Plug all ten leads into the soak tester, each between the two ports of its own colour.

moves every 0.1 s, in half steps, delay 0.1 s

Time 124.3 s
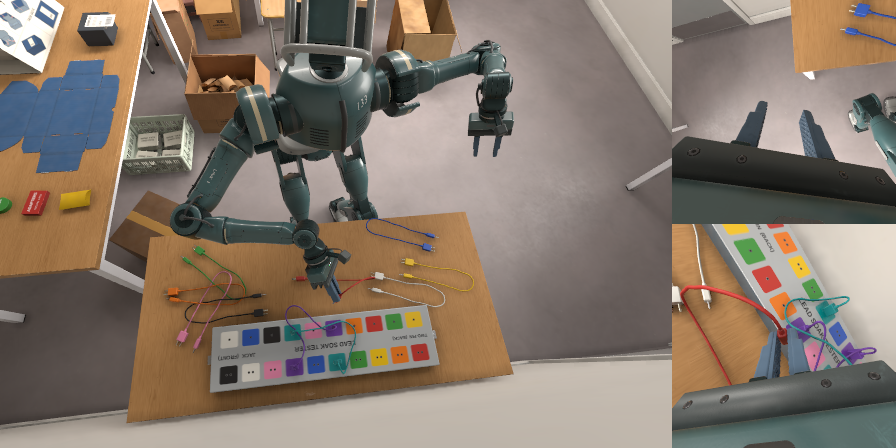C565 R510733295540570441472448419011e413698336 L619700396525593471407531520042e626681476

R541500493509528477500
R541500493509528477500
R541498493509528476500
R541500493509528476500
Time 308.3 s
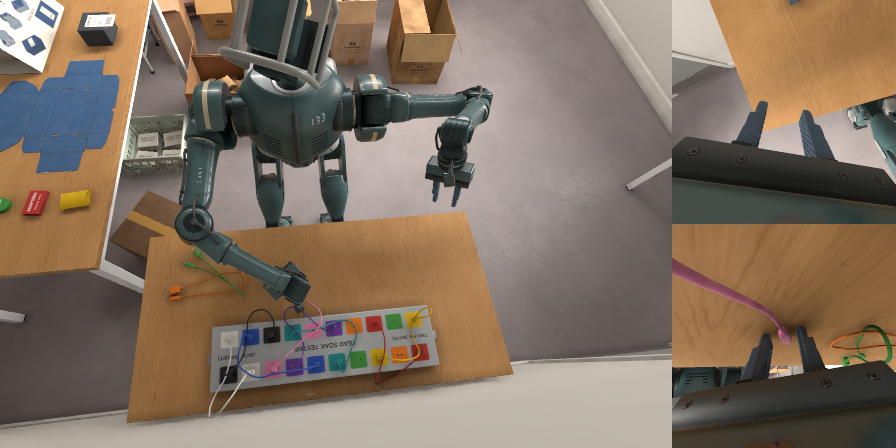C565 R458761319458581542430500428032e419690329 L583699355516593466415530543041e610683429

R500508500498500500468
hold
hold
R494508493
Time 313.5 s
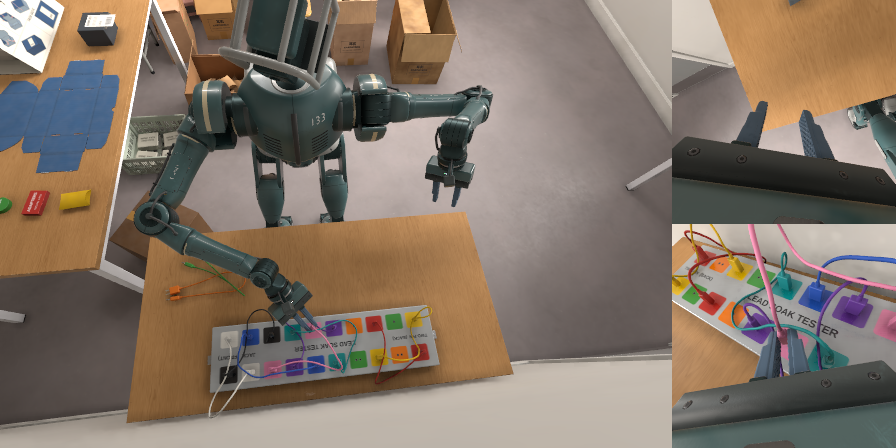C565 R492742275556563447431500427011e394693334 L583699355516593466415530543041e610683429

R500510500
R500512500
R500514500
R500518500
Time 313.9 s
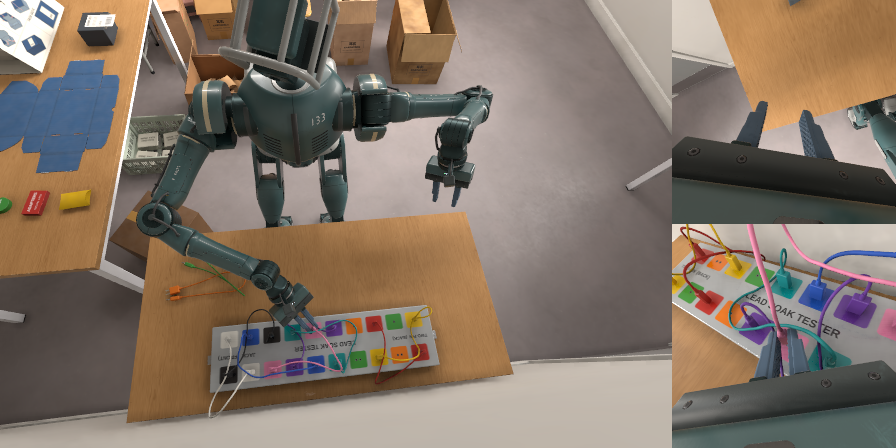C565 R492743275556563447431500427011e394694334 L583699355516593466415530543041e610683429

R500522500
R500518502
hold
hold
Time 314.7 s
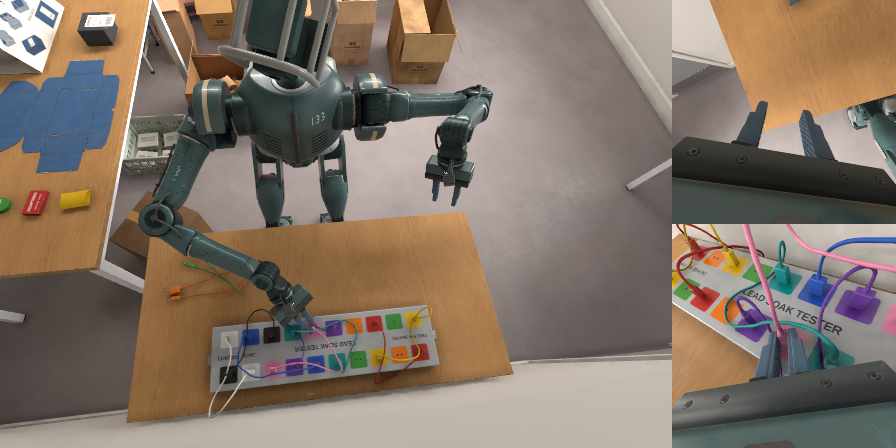C565 R492747275557562446431500427011e395696335 L582699355516593466415530543041e610683429

hold
R500534500
R500520502
R500506502
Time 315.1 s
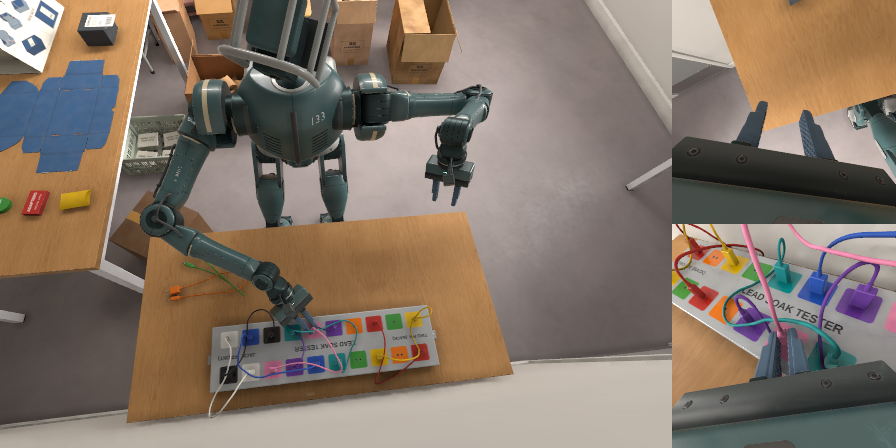C565 R492748275558561446431500427011e395697335 L583699355516593466415530543041e610683429

R500498502
R500494502
hold
hold
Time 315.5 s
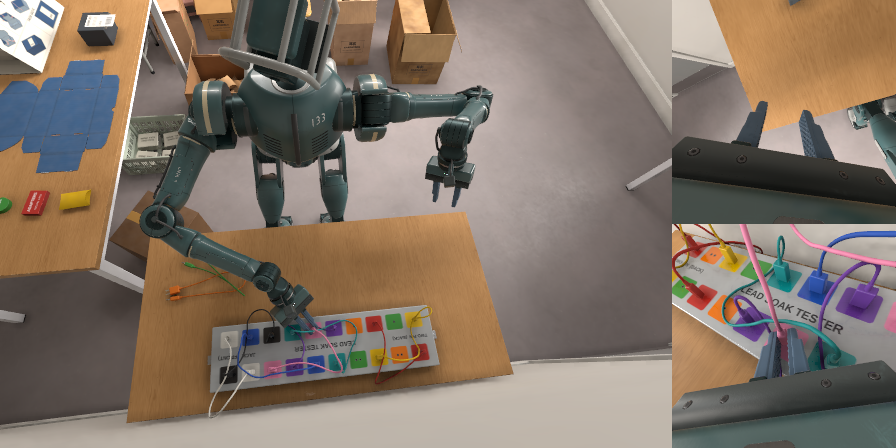C565 R492748275556563447431500427011e395696335 L583700354516593466415530543041e610683429

R500494502500500500514
hold
R500494502
hold
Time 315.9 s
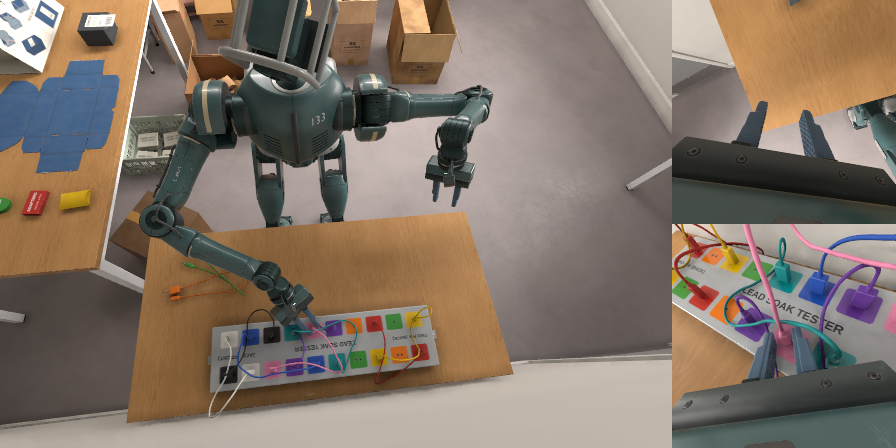C565 R492747275556563447431500427025e395696335 L583699355516593466415530543041e610683429

R495496503
R488486511
R473468524503498503507
R456450542504498509500e451452511
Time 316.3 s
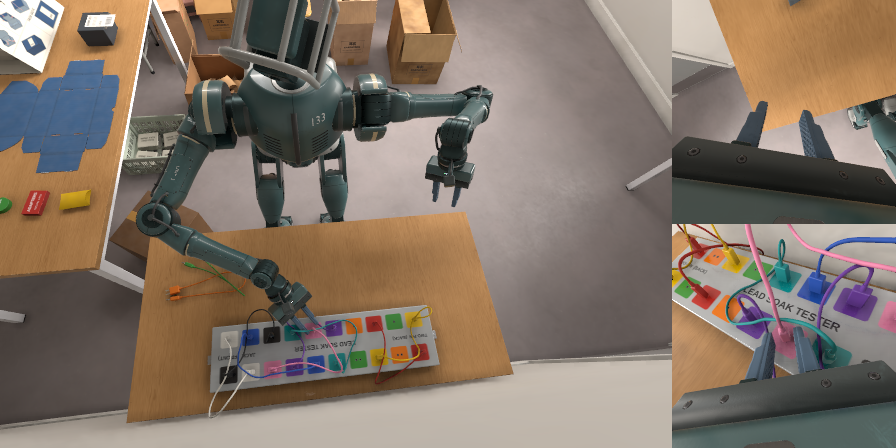C565 R491745277556564447431500427025e393695335 L583699354516593466415530543041e610683429

R440442552507496515500e442438517
R428446554511494522500e442434523
R415458553514494528500e445436528 Le500502498
R407472551515494530500e446448532 Le501506496
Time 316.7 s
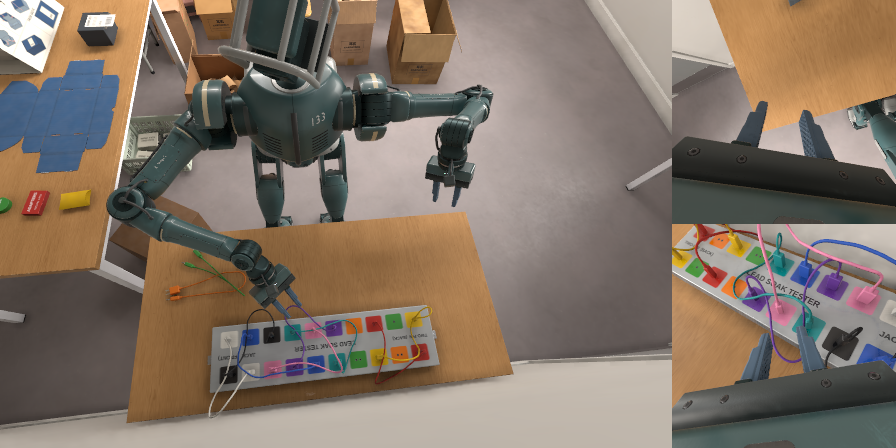C565 R476733288549574453434496425032e382683339 L583699354516593466415530543041e610683429

R402484548517492529500e447460538
R399492546516492527500
R398500547516492527500
R397506545516492527500
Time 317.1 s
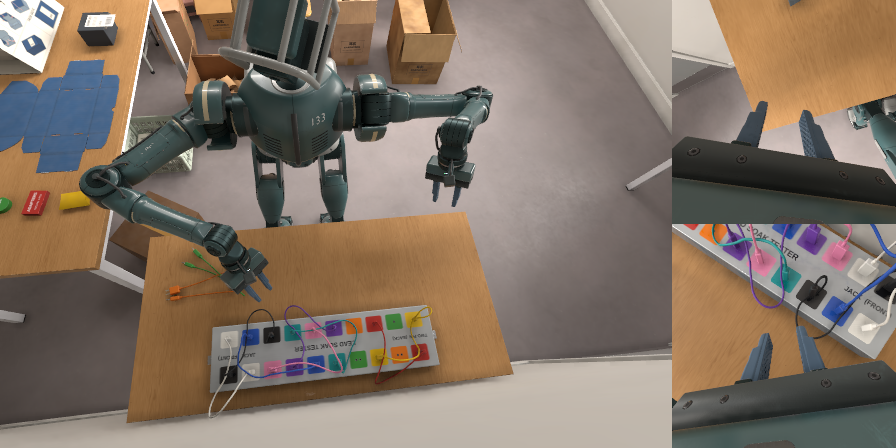C565 R455729298534587464439491421032e370674347 L583699355516593466415530543041e610683429

R397508545516490527500
R397510545518490527500
R395512545518492529500e465494544
R397512545518492527500e467492546
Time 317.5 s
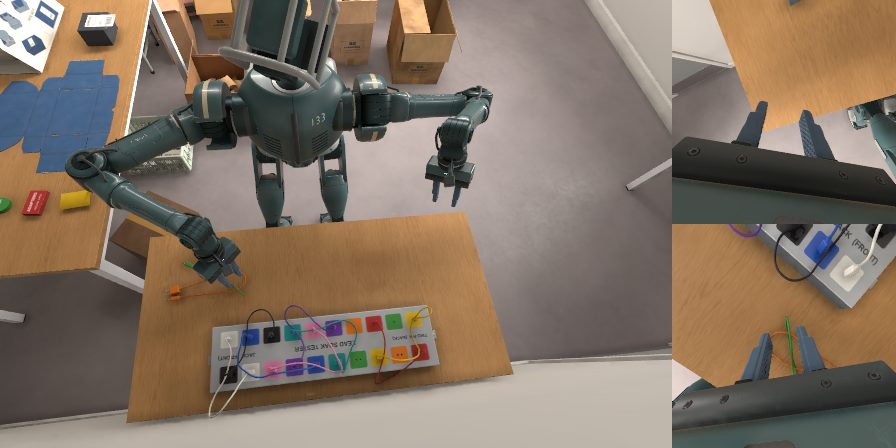C565 R433731308519595476447490416032e359673357 L583699355516593466415530543041e610683429

R397512545518492527500
R397514545518490527500
R399522544520490526500
R403530543520492524500
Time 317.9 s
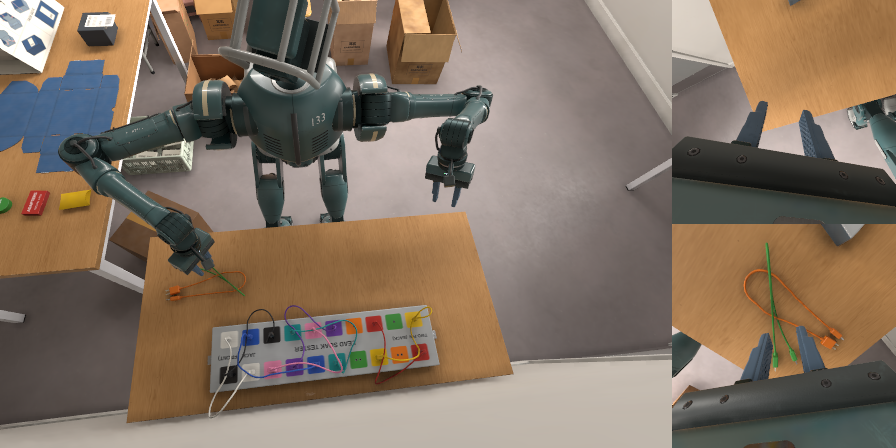C565 R411734317501599489455491411032e352672368 L583700355516593466415530543041e610683429

R414542537520492524500
R433554529520492524500
R457552518519492521500
R479538509514494515500
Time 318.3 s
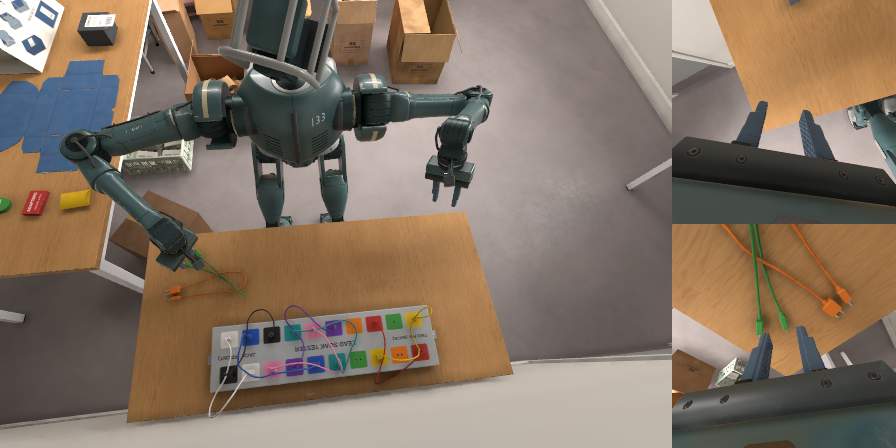C565 R394744325484599504461497408032e349675373 L583699355516593466415530543041e610683429

R495522503508496510500
R498510500
hold
R500500500500500500500
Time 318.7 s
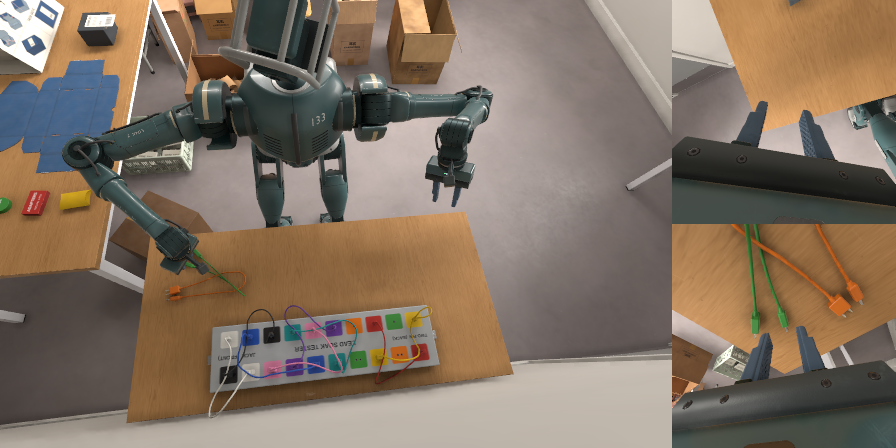C565 R393748325478597508464500407032e351676370 L583699355516593466415530543041e610683429

hold
R500504500501500504500
R498512500502500510500
R496522501506498519500e521496465
R494532501510498527500
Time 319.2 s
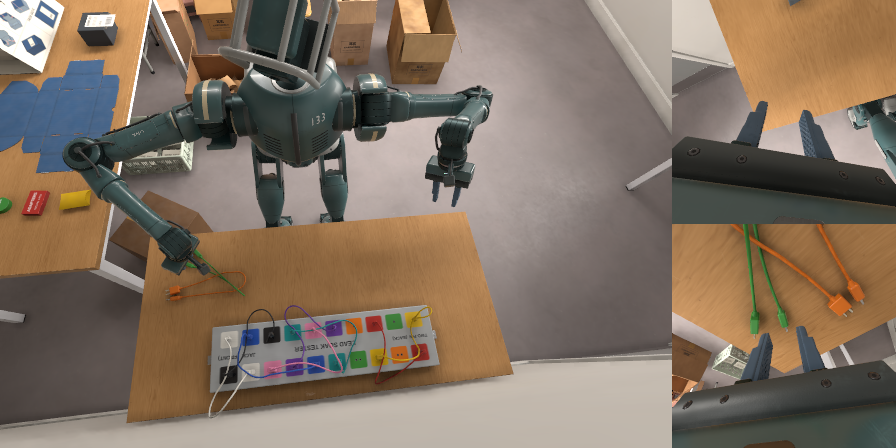C565 R393749326474596509464499407032e352677368 L583699355516593466415530543041e610683429

R494536501511498530500
R495538503511498530500
R497534503510498528500
R498528500509498523500
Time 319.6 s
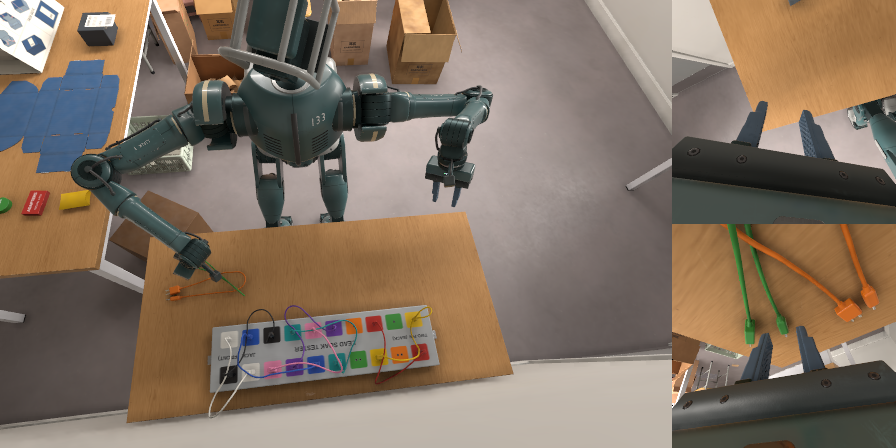C565 R391755326457589515466499406032e360678356 L583699355516593466415530543041e610683429

R500520500505498513500
R500512500
R500508500
hold
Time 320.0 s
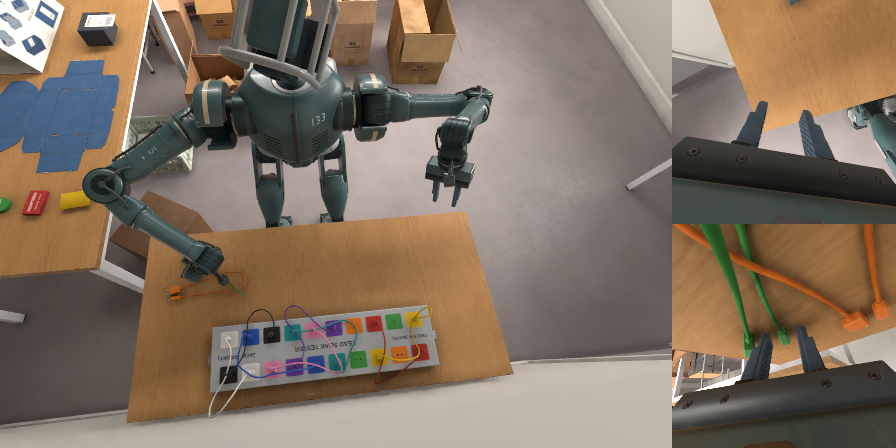C565 R391760326444581519467499406032e365680351 L583699355516593466415530543041e610683429

R500508500502500498468
hold
hold
hold
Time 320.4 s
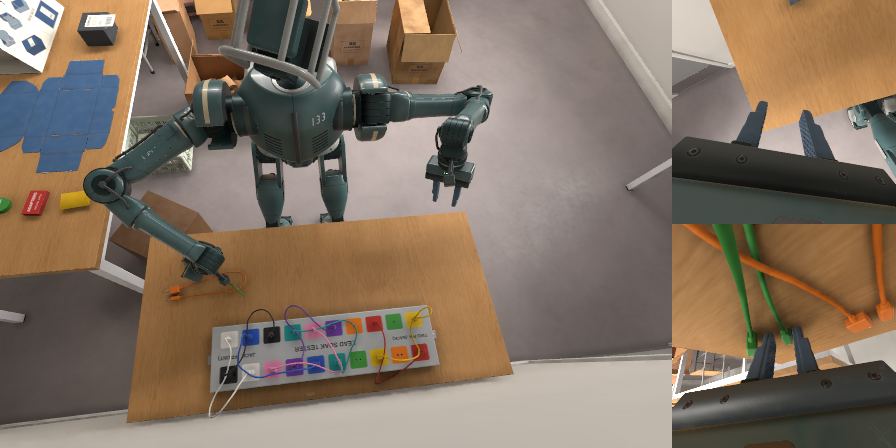C565 R391761327444581520467501406018e366681350 L583700355516593466415530543041e610683429

hold
hold
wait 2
R497490497493500495500
R502468498488502490500
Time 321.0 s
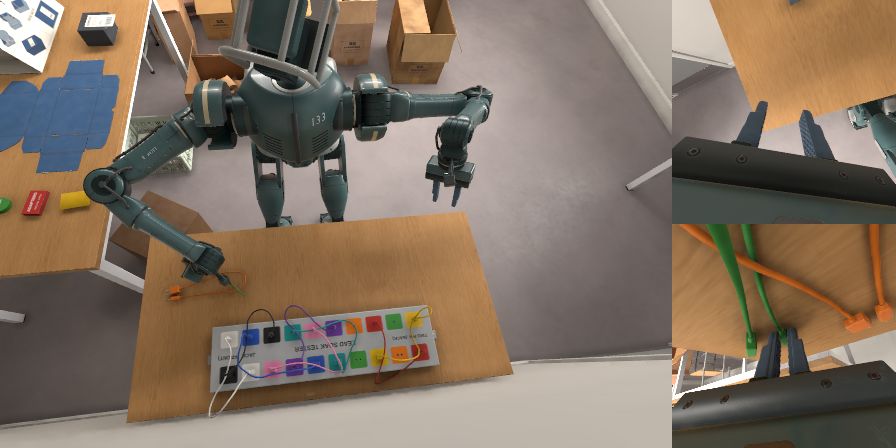C565 R391761327444581520467501406011e366681350 L583700355516593466415530543041e610683429

R524438507486504485500
R550420514484504481500
R576428518483504479500e492470510
R591446523483504479500e512474489
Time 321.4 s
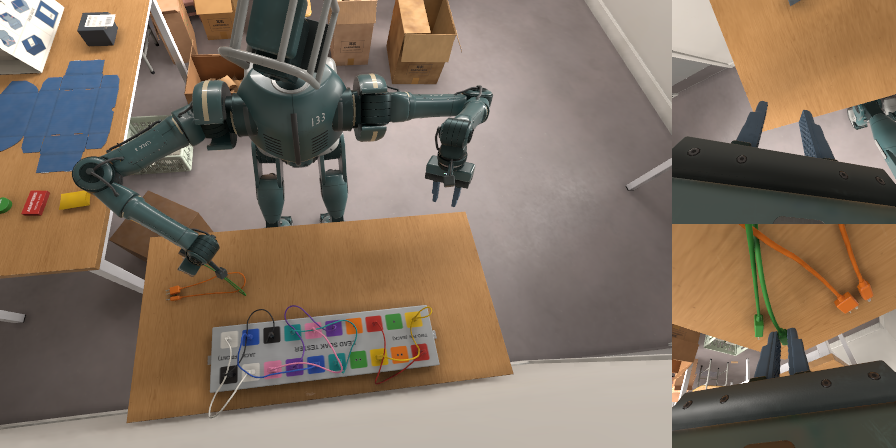C565 R395751327452587514465496406011e360676356 L583699355516593466415530543041e610683429

R602462525483504479500
R605470524485506479500
R609476521485506477500
R610478515485506477500
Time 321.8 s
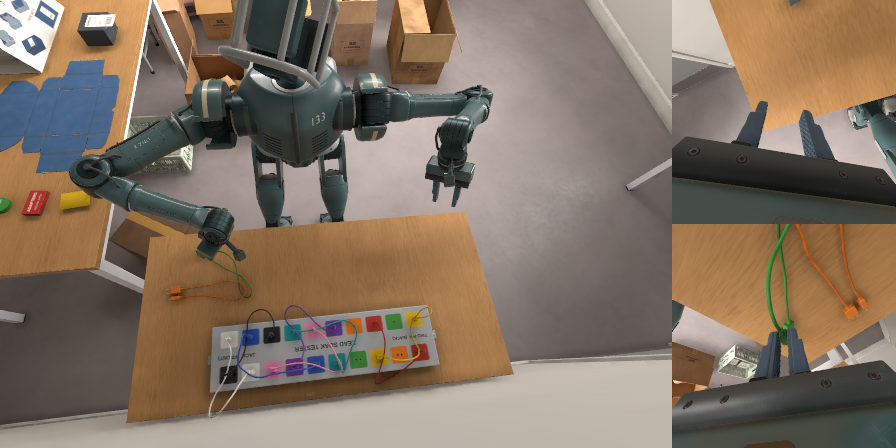C565 R418739333468595502460488409011e365672352 L583699355516593466415530543041e610683429

R610480507485506477500e554484458
R610482499485504477500e558488457
R610486490485504477500e561496458
R611490482485506477500e567496461
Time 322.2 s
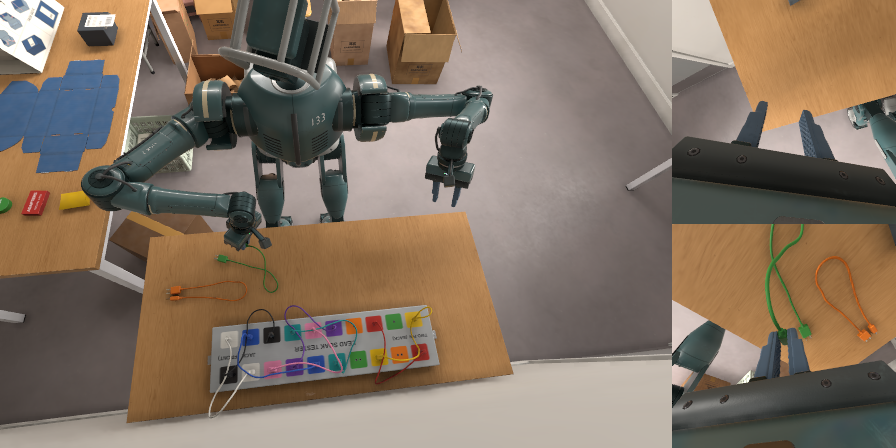C565 R441735335484598491454485412011e376669342 L583699355516593466415530543041e610683429

R609492472485506477500
R608492469485504477500
R605496463484504475500
R604498459484506475500
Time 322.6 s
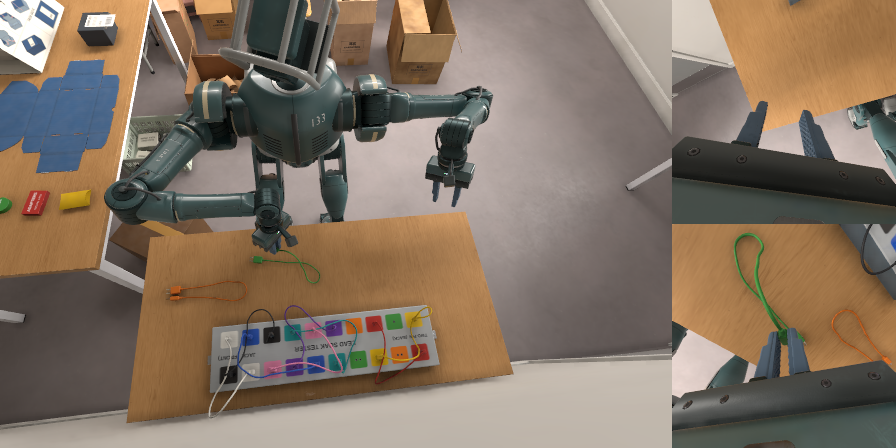C565 R462733330498598482449484416011e391670334 L583700355516593466415530543041e610683429

R603500455486506474500
R602500453487504476500
R600500452487504476500
R600500452484504475500
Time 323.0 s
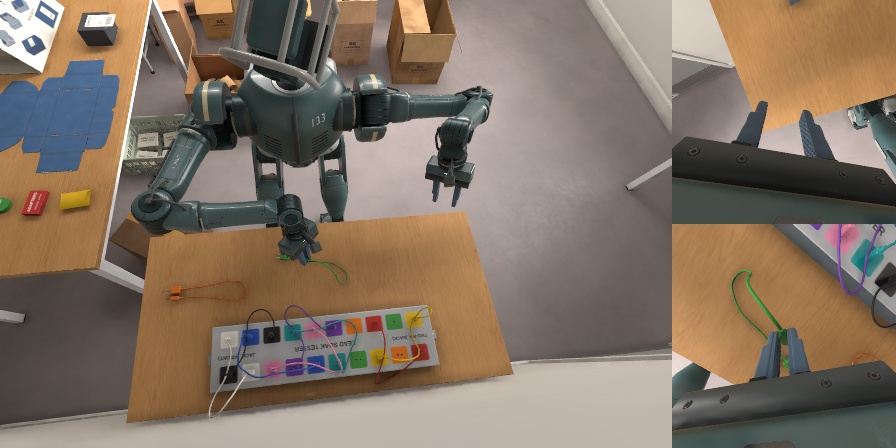C565 R488733320517594471442485420011e405673330 L583699355516593466415530543041e610683429

R600502452484504475500e562520493
R600502452486504474500e562520495
R600502452486504474500e564524501
R600502452486504474500
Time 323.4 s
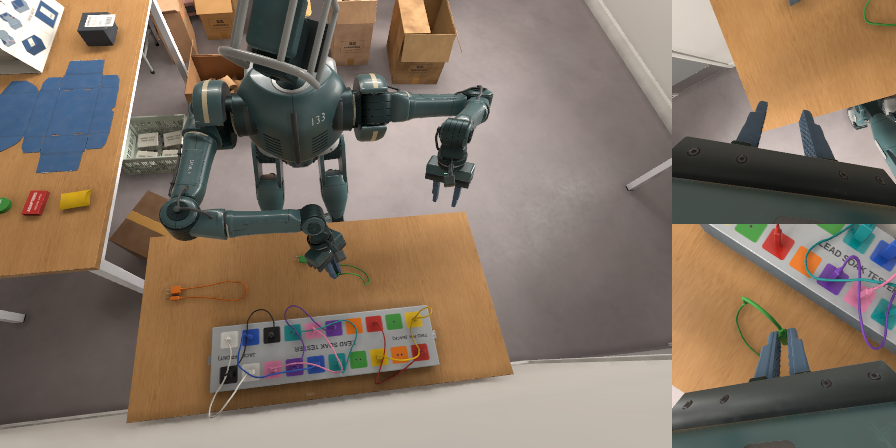C565 R510733310532586461437489423011e418677328 L583699354516593466415530543041e610683429

R600500452489504476500
R600500452489504476500
R600504450486504474500
R596508451486504474500
